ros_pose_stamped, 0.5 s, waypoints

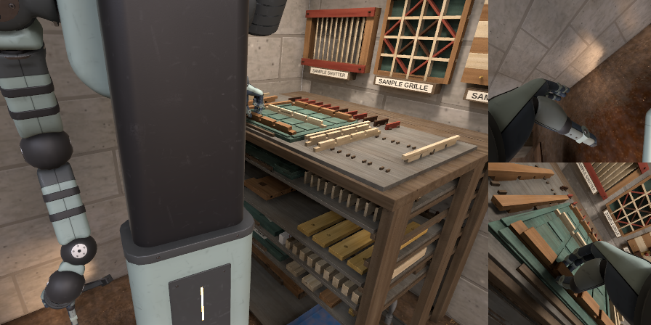R 401 -385 879, -3 -12 -99, 18 -98 11, 13, tips 11 25 105, 20 50 105, 4 50 105, -8 36 47. L 157 258 490, 7 3 -100, -90 -42 -7, 81, tips 13 10 103, 18 -89 104, 3 -89 105, -11 -90 102. Base. Camera -530 111 1150, 82 -41 -40, -44 -90 3
right_pose: {position: {x: 0.4010, y: -0.3853, z: 0.8795}, orientation: {x: 0.994, y: 0.088, z: -0.022, w: 0.059}}
right_gripper: {position: 0.0126}
right_thumb: {thumb_x: 0.0114, thumb_y: 0.0246, thumb_z: 0.1047}
right_index: {index_x: 0.0196, index_y: 0.0501, index_z: 0.1051}
right_middle: {middle_x: 0.0043, middle_y: 0.0495, middle_z: 0.1050}
right_ring: {ring_x: -0.0081, ring_y: 0.0358, ring_z: 0.0468}
left_pose: {position: {x: 0.1565, y: 0.2576, z: 0.4904}, orientation: {x: -0.842, y: 0.538, z: -0.019, w: 0.032}}
left_gripper: {position: 0.0806}
left_thumb: {thumb_x: 0.0126, thumb_y: 0.0103, thumb_z: 0.1033}
left_index: {index_x: 0.0178, index_y: -0.0890, index_z: 0.1043}
left_middle: {middle_x: 0.0034, middle_y: -0.0895, middle_z: 0.1053}
left_ring: {ring_x: -0.0106, ring_y: -0.0901, ring_z: 0.1021}
base: {forward: 0.0000, left: 0.0000, turn_left: 0.000}

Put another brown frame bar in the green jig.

right_pose: {position: {x: 0.4012, y: -0.3832, z: 0.8756}, orientation: {x: 0.995, y: 0.092, z: -0.031, w: 0.004}}
right_gripper: {position: 0.0000}
right_thumb: {thumb_x: 0.0116, thumb_y: 0.0448, thumb_z: 0.0978}
right_index: {index_x: 0.0186, index_y: 0.0430, index_z: 0.1028}
right_middle: {middle_x: 0.0042, middle_y: 0.0363, middle_z: 0.0979}
right_ring: {ring_x: -0.0081, ring_y: 0.0359, ring_z: 0.0467}
left_pose: {position: {x: 0.1563, y: 0.2576, z: 0.4905}, orientation: {x: -0.842, y: 0.538, z: -0.019, w: 0.032}}
base: {forward: 0.0001, left: 0.0000, turn_left: 0.000}
